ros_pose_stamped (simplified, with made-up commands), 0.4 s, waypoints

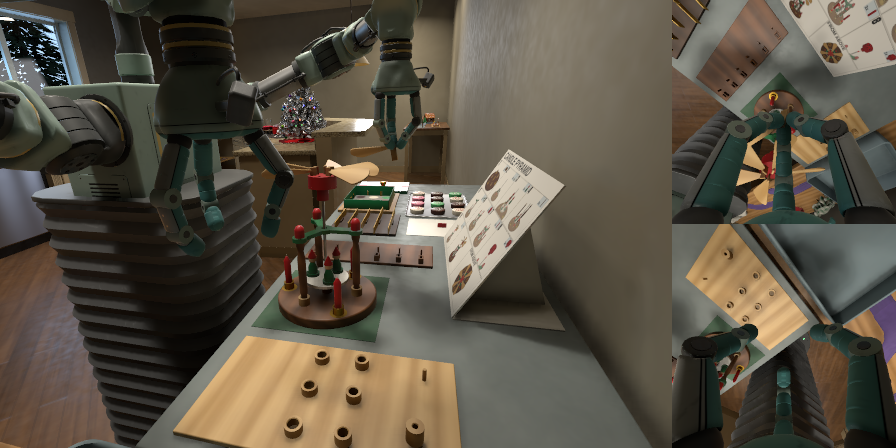R 420 -365 286, 1 -2 -100, -95 -32 -1, 67, tips 0 -42 147, 36 21 146, -37 21 147. L 551 68 321, 0 1 -100, 97 -22 0, 3, tips 0 12 147, 8 -4 146, -7 -4 147. Base. Camera 614 -660 401, -24 91 -33, 97 24 -4
right_pose: {position: {x: 0.4202, y: -0.3654, z: 0.2857}, orientation: {x: 0.811, y: -0.585, z: 0.011, w: 0.004}}
right_gripper: {position: 0.0675}
right_thumb: {thumb_x: 0.0000, thumb_y: -0.0418, thumb_z: 0.1467}
right_index: {index_x: 0.0359, index_y: 0.0209, index_z: 0.1462}
right_middle: {middle_x: -0.0365, middle_y: 0.0206, middle_z: 0.1468}
left_pose: {position: {x: 0.5509, y: 0.0677, z: 0.3208}, orientation: {x: -0.782, y: -0.623, z: -0.003, w: 0.004}}
left_gripper: {position: 0.0033}
left_thumb: {thumb_x: 0.0000, thumb_y: 0.0119, thumb_z: 0.1469}
left_index: {index_x: 0.0075, index_y: -0.0041, index_z: 0.1463}
left_middle: {middle_x: -0.0073, middle_y: -0.0044, middle_z: 0.1465}
base: {forward: 0.0000, left: 0.0000, turn_left: 0.000}

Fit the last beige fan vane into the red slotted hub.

right_pose: {position: {x: 0.4201, y: -0.3653, z: 0.2858}, orientation: {x: 0.811, y: -0.585, z: 0.011, w: 0.004}}
right_gripper: {position: 0.0685}
right_thumb: {thumb_x: 0.0000, thumb_y: -0.0424, thumb_z: 0.1467}
right_index: {index_x: 0.0370, index_y: 0.0217, index_z: 0.1463}
right_middle: {middle_x: -0.0368, middle_y: 0.0208, middle_z: 0.1469}
left_pose: {position: {x: 0.5096, y: 0.0274, z: 0.3384}, orientation: {x: -0.512, y: -0.858, z: 0.039, w: -0.019}}
left_gripper: {position: 0.0007}
left_thumb: {thumb_x: 0.0000, thumb_y: 0.0118, thumb_z: 0.1469}
left_index: {index_x: -0.0054, index_y: -0.0023, index_z: 0.1400}
left_middle: {middle_x: 0.0056, middle_y: -0.0033, middle_z: 0.1403}
base: {forward: -0.0001, left: 0.0000, turn_left: 0.000}
